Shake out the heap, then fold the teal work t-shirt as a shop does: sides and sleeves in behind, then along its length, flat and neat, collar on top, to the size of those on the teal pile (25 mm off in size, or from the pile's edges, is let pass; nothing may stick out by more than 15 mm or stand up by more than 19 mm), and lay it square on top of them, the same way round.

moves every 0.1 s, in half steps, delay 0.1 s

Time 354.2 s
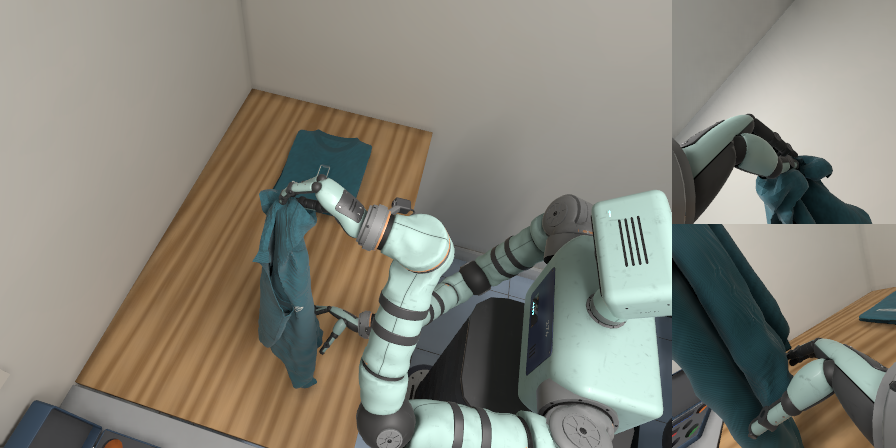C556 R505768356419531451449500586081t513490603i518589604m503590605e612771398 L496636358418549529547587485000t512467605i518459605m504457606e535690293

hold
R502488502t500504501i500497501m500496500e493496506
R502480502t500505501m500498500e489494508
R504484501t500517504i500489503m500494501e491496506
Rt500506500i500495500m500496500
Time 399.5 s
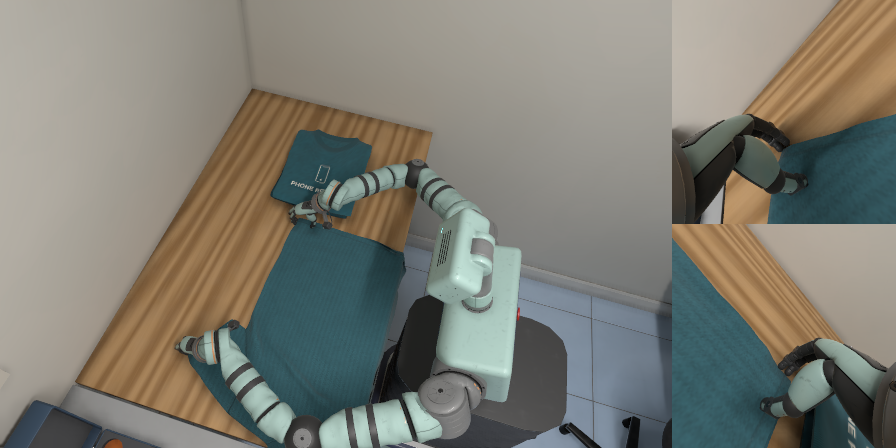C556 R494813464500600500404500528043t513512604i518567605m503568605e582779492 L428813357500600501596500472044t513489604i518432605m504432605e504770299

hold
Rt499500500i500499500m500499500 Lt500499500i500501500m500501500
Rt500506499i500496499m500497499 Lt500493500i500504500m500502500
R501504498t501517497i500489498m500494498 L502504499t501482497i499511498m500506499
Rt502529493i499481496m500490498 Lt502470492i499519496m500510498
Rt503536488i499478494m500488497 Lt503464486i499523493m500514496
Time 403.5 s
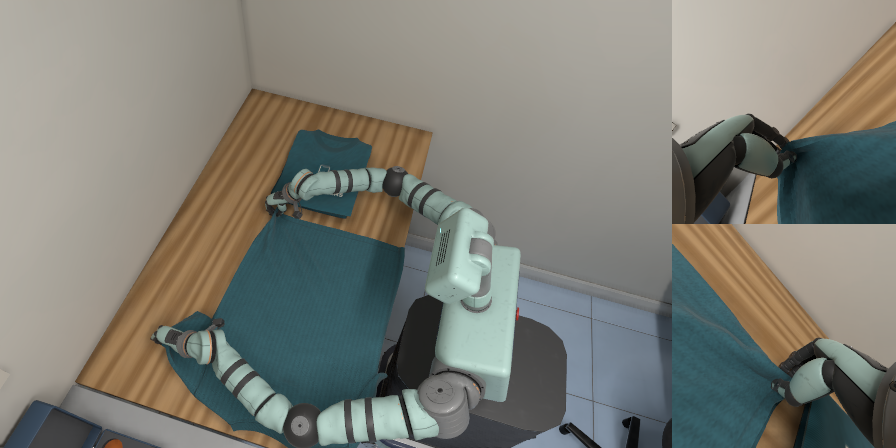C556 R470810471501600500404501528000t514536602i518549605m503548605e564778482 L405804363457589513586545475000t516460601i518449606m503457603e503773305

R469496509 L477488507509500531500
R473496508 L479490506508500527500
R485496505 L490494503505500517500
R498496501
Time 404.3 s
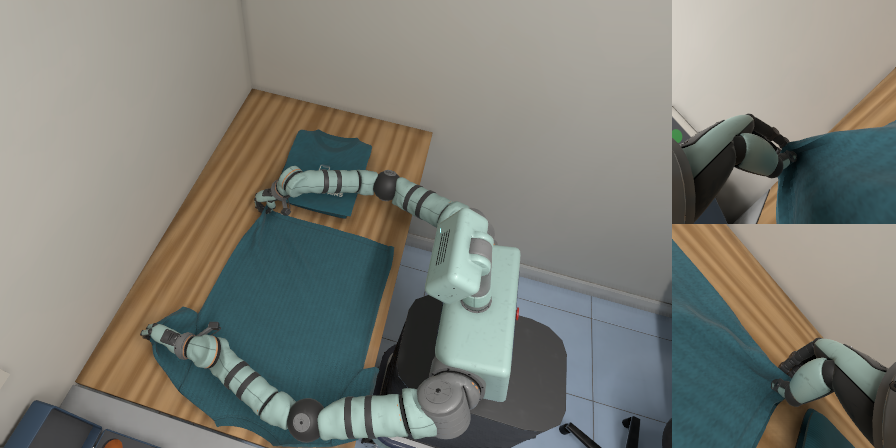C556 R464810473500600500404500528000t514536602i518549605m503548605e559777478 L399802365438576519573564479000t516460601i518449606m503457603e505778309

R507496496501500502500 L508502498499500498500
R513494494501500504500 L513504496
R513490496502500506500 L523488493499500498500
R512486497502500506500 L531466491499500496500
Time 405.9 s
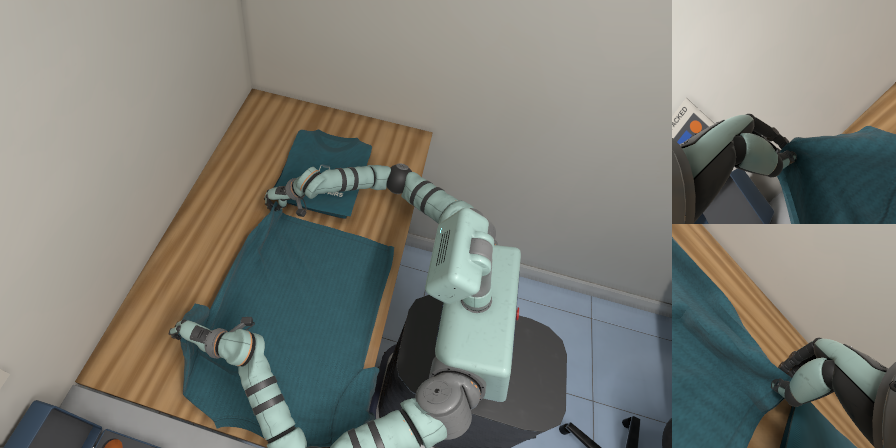C556 R472802471487599503405487528000t514536602i518549605m503548605e569777486 L427776357445582516579557477000t516460602i518449606m502458603e509768282

R517490495502500506500 L561468480
R519490494502500506500 L563474481499500496500t502473483
R521494494501500504500m501489494 L565492481i498529485m502507496
R519502494501500504500 L565512481499500496500
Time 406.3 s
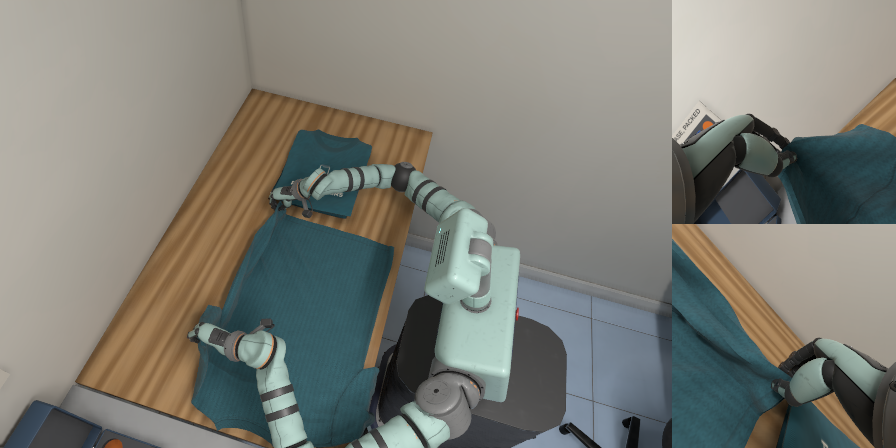C556 R476800470483598505406482528000t514536602i518549605m503548605e574778489 L442770352448584516581554476000t516460602i518449607m502459603e514762271

R517506495501500504500 L561524482498500494500
R517506495501500504500 L558528483500500494500
R517506495502500506500 L556532484m500508495
R517508495502500506500t504527484 L552534485499500496500
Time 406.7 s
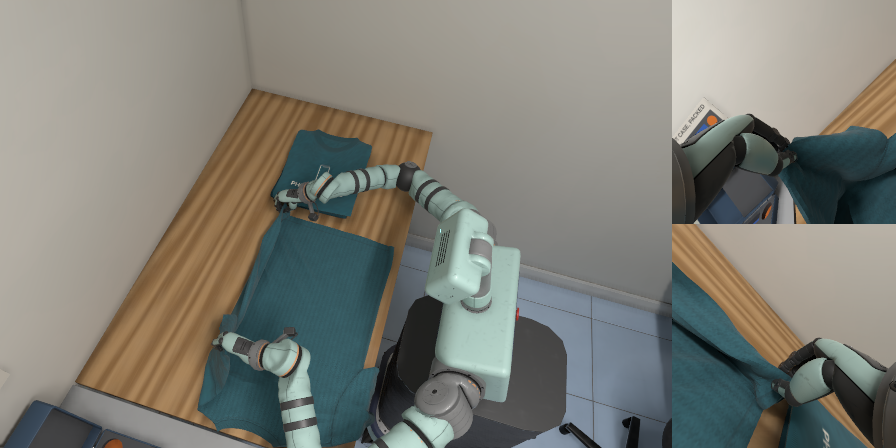C556 R479802469480598506406479528000t514536602i518549605m503548605e578780490 L455776348451586515582552476000t517460602i518449607m504458604e519763264

R515508495501500504500 L548534486498500494500e517498480
R513508496501500504500 L546534486
R513508496502500506500 L544536487499500496500
R514510498502500506500 L542538488498500494500
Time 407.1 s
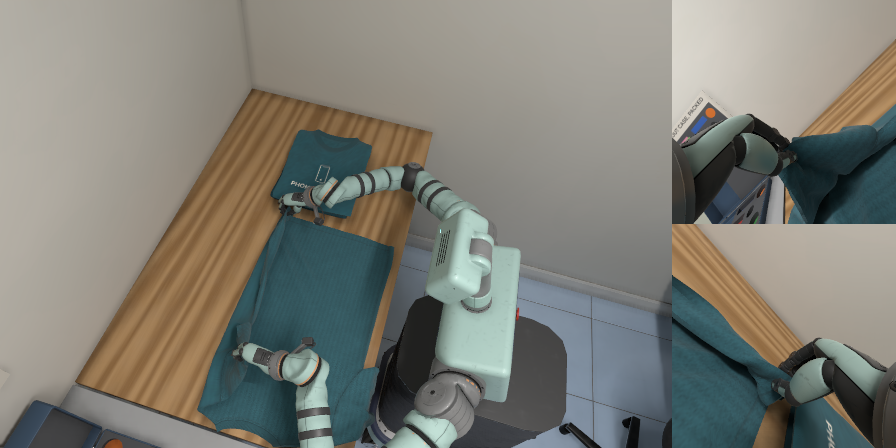C556 R482804468476597507407475527000t514536602i518549605m503548605e581782491 L466784345453587515583550476000t517460602i518449607m504458604e524763259

R513508496501500504500 L542540488498500494500
R513510496501500504500 L540540488
R512510497502500506500 L538544489499500496500
R512512497502500506500 L538546489498500494500
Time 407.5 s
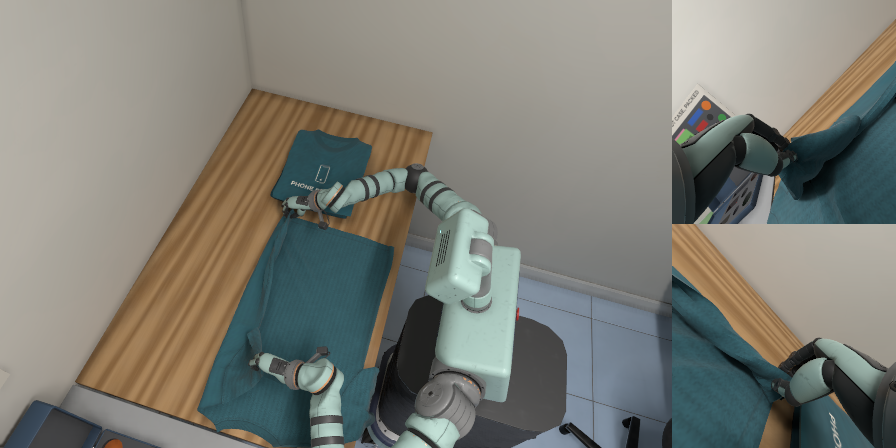C556 R484807467472596508408471527000t514536602i518549605m503548605e584784491 L474794342455588514585547475000t517460602i518449607m504458604e528766256

R511508495501500504500 L536548489
R512502497501500504500 L535550490499500496500
R510498497502500506500 L531544491498500494500
R510498497i498476488 L525530493e506512500
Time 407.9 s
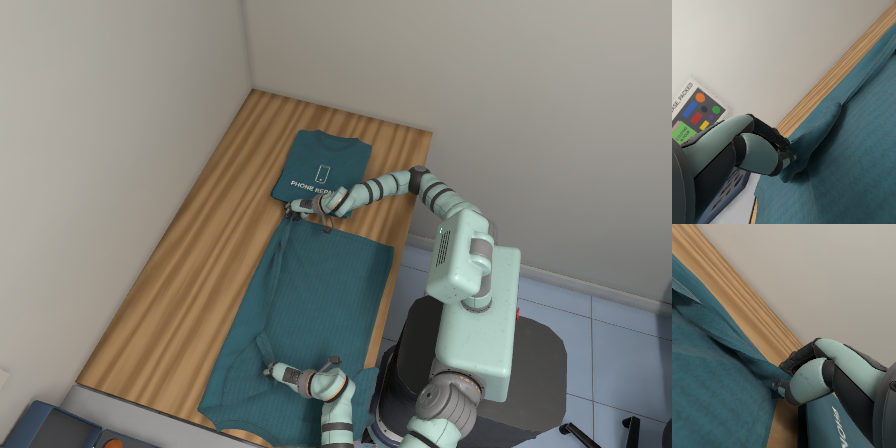C556 R486809467469595509409467527000t514536602i518549605m503548605e587786492 L482805340458590513586544475000t517460602i518449607m504458604e531771254

R506498498501500502500 L515514495e502504501
Rt503527484i498476488 L506504498499500498500
Rt503528484
Rm501488494
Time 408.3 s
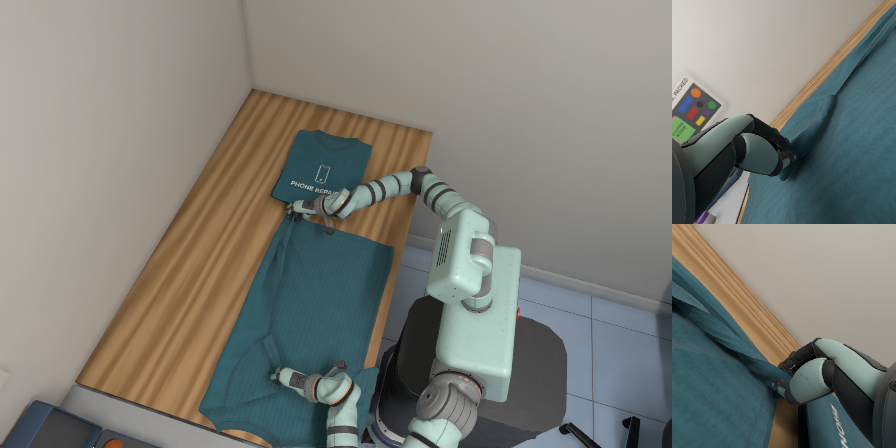C556 R487809466467594510410466526000t514536602i519549605m503548605e588786492 L485809339460591513587542475000t517460602i518449607m504458604e532771253

Ri498476487
Rt503528483i498475487
hold
L502496499
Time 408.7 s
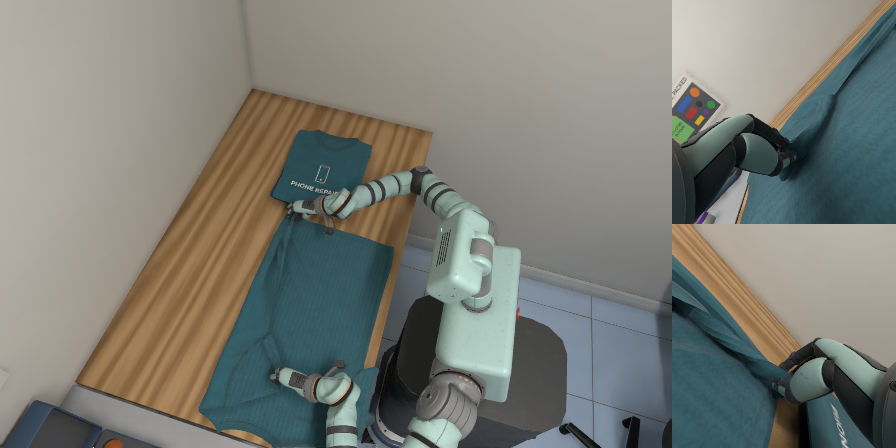C556 R487809466468594509410466526000t514537602i517549606m501547604e588786492 L485809339460591513587542475000t517460602i518449607m504458604e531771253

hold
R504496501
R510498499499500498500 L502498499498500494500
R515498495499500496500 L500498500497500490500
R517498495499500496500 L500498500497500490500
R513498496t503526484i499476488m503490495 L502498501497500490500t501474484i498528486m500507496
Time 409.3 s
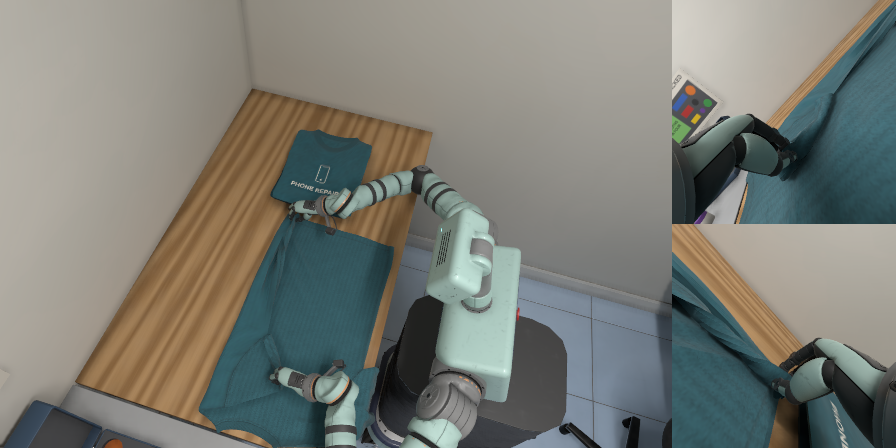C556 R489809466469595509409468527000t514537602i517549606m501547604e589786492 L484809339464593511589537474000t517460602i518449607m504458604e531770254

R508498498499500498500t501514493i499486494m503497498 Lt499488493i499517492m500500498
Rt499494500i500501498m502506500 L502496499t497508501i499501498m500489501
Rt499484502i501508500m501511501 Lt496519503i499494499m500486502
Rt499483503i501510500m500511501 Lt495521503i498493499m500485502
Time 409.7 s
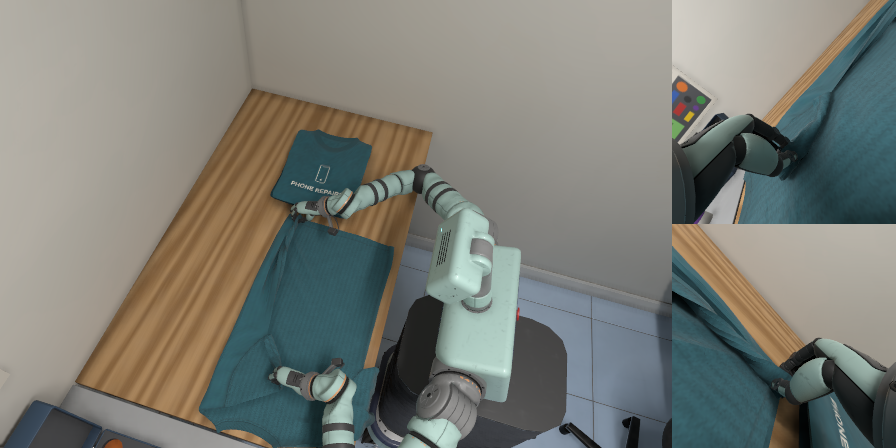C556 R490810465470595509409469527001t514536602i517549605m503549604e589786493 L485809339467594510590534474000t517461602i519449606m504455603e530769254

Rt499486502m500507501 Lt496517502i499492500
Rt499495501i500503500m500502500 Lt499506500i500497500m500496500
Lt500501500m499500500
Rt500501500 Lt500498500m500501500
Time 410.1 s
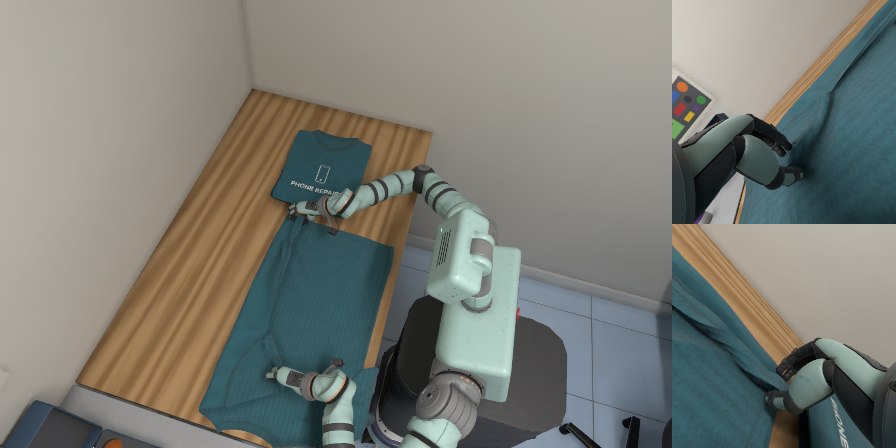C556 R490810465470595509409469527026t512520605i518559605m503559605e589786493 L485809339467594510590534474026t513480605i518442605m503441605e530769254

hold
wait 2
R510496497497500488500 L507496502496500487500
R517496495493500477500 L516496504492500473500
R521496494492500471500 L518496505490500467500
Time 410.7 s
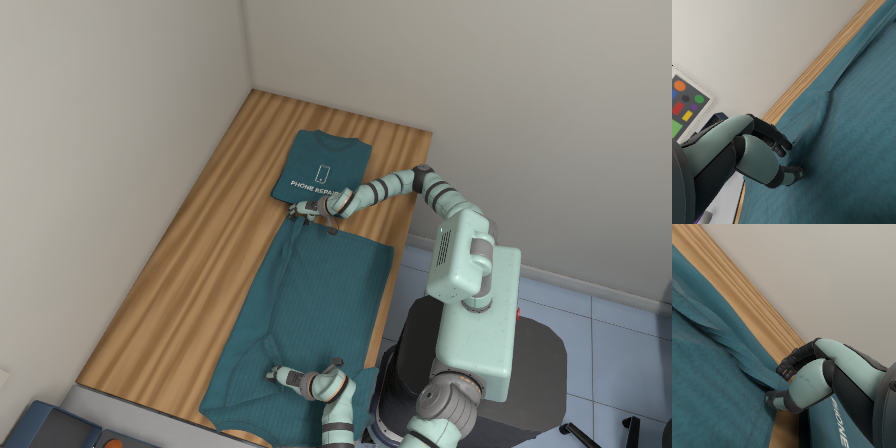C556 R491810465474596508408473527026t512520605i518558605m503558605e589785493 L485809340471595509592530473025t512479605i518442605m504442605e529768255

R521496494492500473500 L518494505490500467500
R519494494494500481500 L520494503492500473500
R520494496497500488500 L519494501492500479500
R521496494498500492500 L519494501494500481500
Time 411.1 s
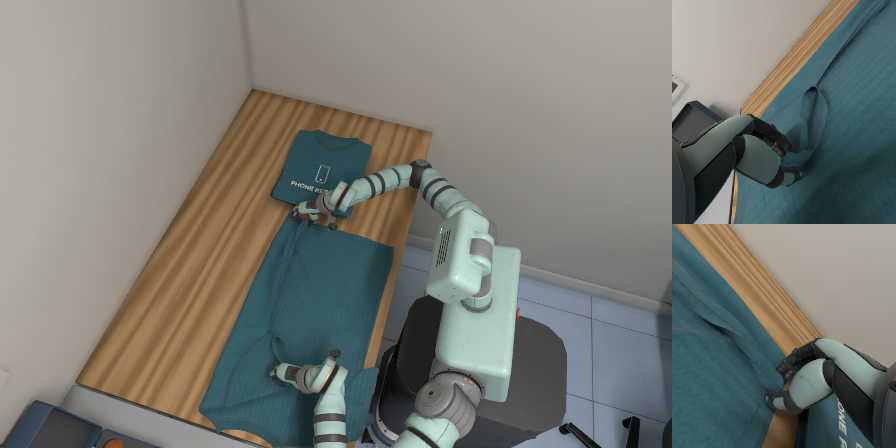C556 R496809464492600502404492528026t512520605i518558605m503558605e586780493 L490809340494600503596507472025t512479605i518442605m504442605e525765258

R521496494498500492500 L519496501494500481500
R519494494498500492500 L519496501494500481500
R517492495498500492500t500499500i500501500m500501500 L516492499495500483500t500502500i500499500m500498500
R513476496 L507476496497500490500
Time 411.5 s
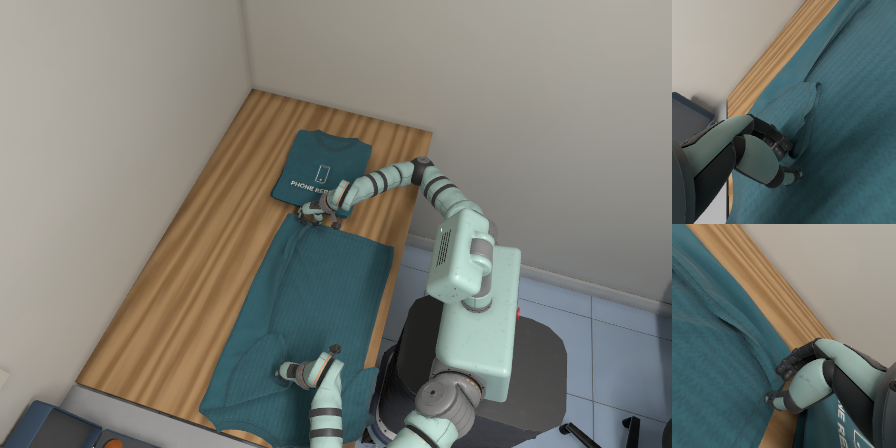C556 R500809462499600500404499528026t512520605i518558605m503558605e587777495 L495808340510599497595489472025t512479605i518442605m504442605e522762260

R510456497t500497500i500503500m500503500 L496458493499500496500i500498500
R506448498 L493450490t500502500i500497500m500498500
R506448498 L491450490i500498500
R506450498t500497500i500502500m500502500 L491450490t500503500i500497500m500497500
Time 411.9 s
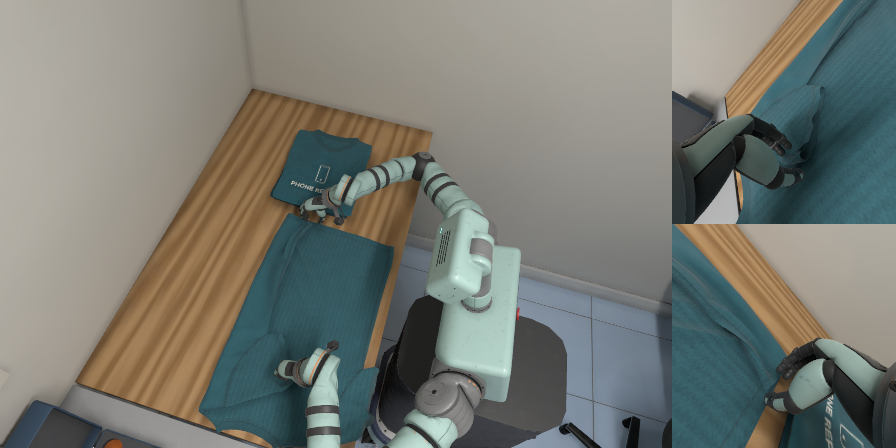C556 R502802462500600500404500528030t512518605i518561605m503561605e586773496 L494801339514599496595486472029t512481605i518440605m504440605e523757260

R504454499i500502500m500502500 L493454492
R504470499 L496472495
L499488498
hold
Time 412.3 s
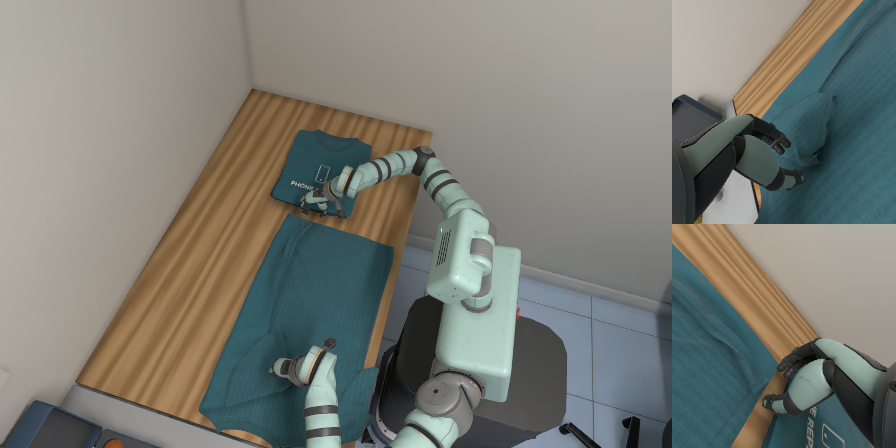C556 R503793462500600500404500528035t512515605i518563605m503563605e585768496 L492793337514599496595486472034t512484605i518437605m504437605e524752259

hold
hold
R502496499
R492498500499500498500 L480500497
R478502502499500496500 L443504492
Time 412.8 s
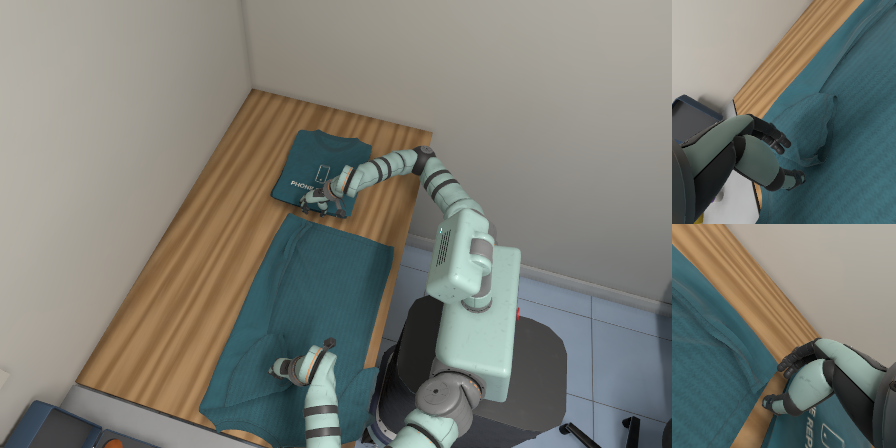C556 R502793462501600500404501528035t512515605i518563605m503563605e584768496 L490793337514599496595486472035t512484605i518437605m504437605e524752259

R468506503498500494500 L417506487501500502500
R463506502498500494500 L410506485
R465506502499500496500 L411506487
R468506503499500496500 L411506487
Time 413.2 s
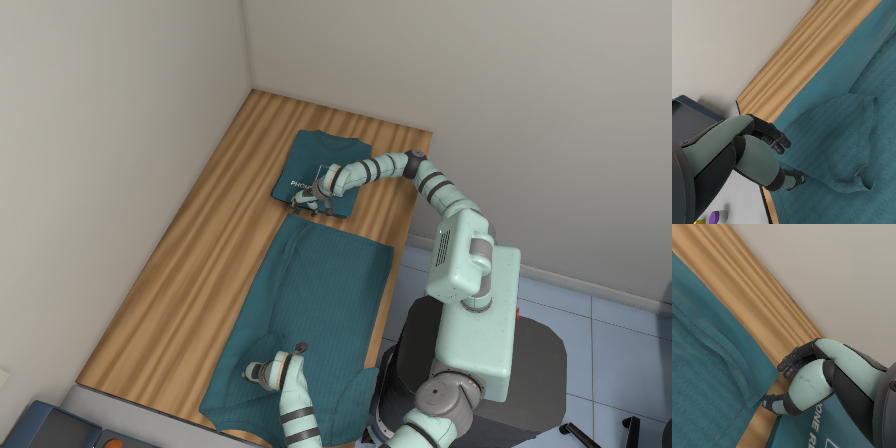C556 R494795463505600498404506528035t512515605i518563605m503563605e577770493 L471795334514599497595486472035t512484605i518437605m504437605e520757263

R466506506498500494500 L413506486
R466506504498500494500 L411506487501500504500
R465506502499500496500 L411506487
R466506504499500496500 L411504487
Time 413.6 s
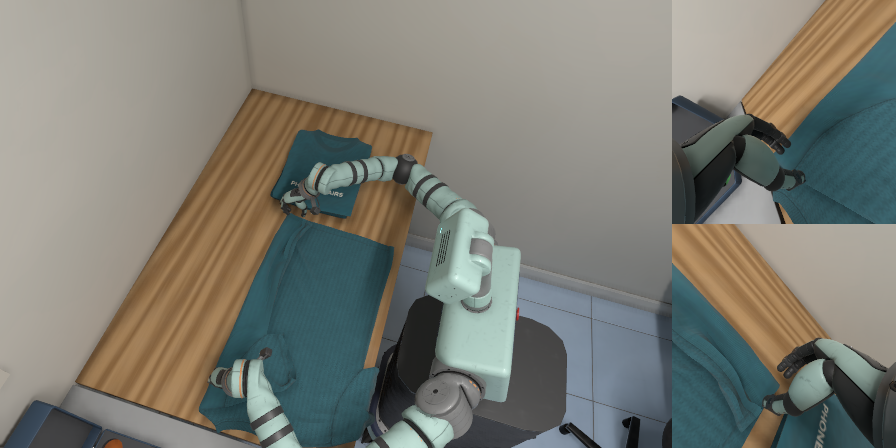C556 R486797464510599497405511528035t512515605i518563605m503563605e570771488 L451797332513599497595486472035t512484605i518437605m504437605e515762270

R474510504499500496500 L432512489
R490522503 L470522496499498504500
R502530499 L496530499
R506532498 L504530499
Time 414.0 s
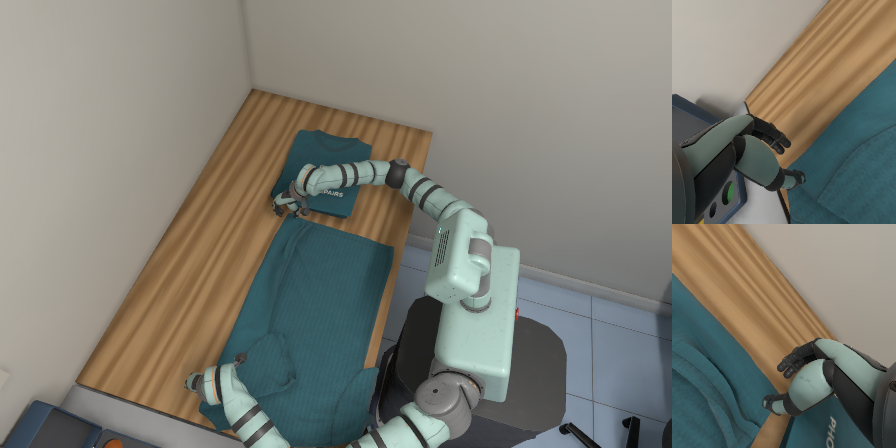C556 R482803464512599496405513528035t512515605i518563605m503563605e567773486 L441802330512599497595487473035t512484605i518437605m504437605e512766274

R504524499 L504524499
hold
hold
hold
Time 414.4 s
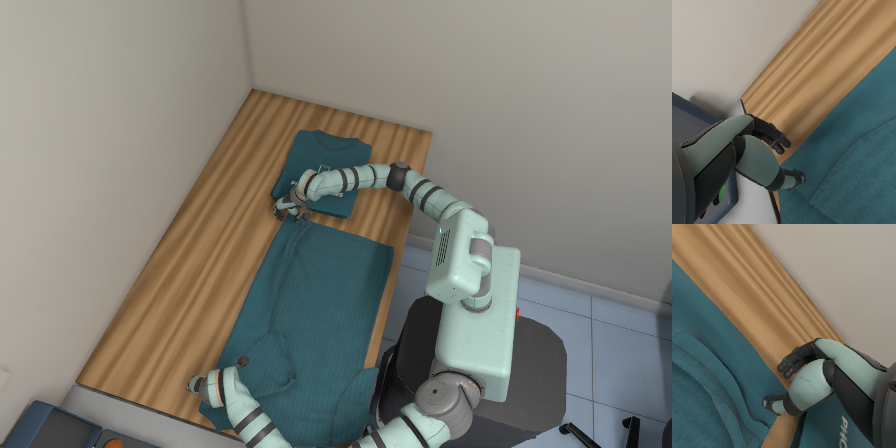C556 R482806464512599497405512528035t512515605i518563605m503563605e568775486 L441806330512599497595488473035t512484605i518437605m504437605e513768274

hold
hold
R500506500 L501506502
R500514500 L501514502
R501516502 L500516500
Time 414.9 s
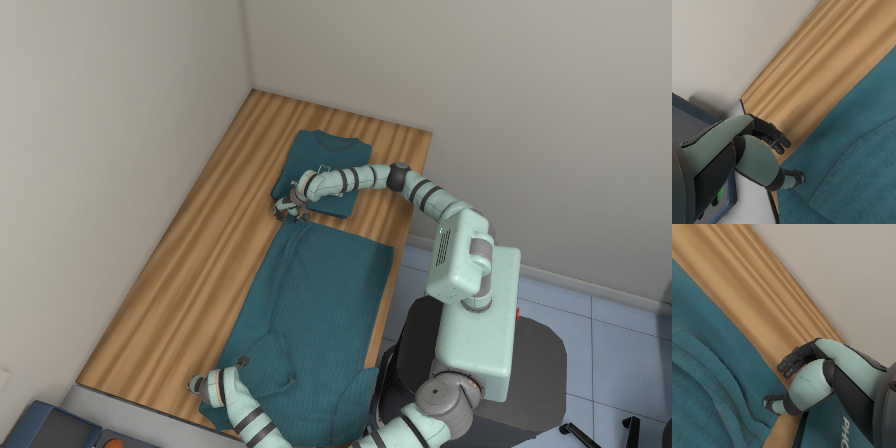C556 R482808464512599496405512528035t512515605i518563605m503563605e568776485 L441808330512599497595488473035t512484605i518437605m504437605e513769274

R501516502 L500516500
R500516500 L500516500
R500514500 L500514500
L502508499
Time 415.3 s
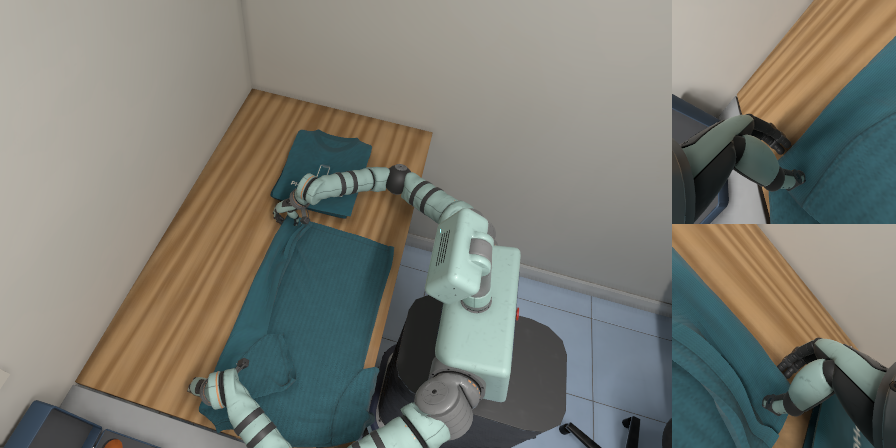C556 R482812464512599497405512528035t512515605i518563605m503563605e568778485 L441812330512599497595488473035t512484605i518437605m504437605e513771275

R502500499
hold
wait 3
L501498502
hold
